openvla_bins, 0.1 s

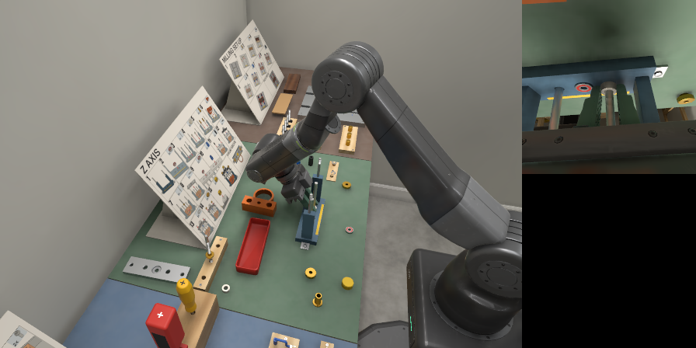R 153 94 1049, 57 70 43, 27 -65 71, 19. Base. Camera 811, -2 -74 -67

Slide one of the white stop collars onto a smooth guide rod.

128 128 128 128 129 128 78 128 128 128
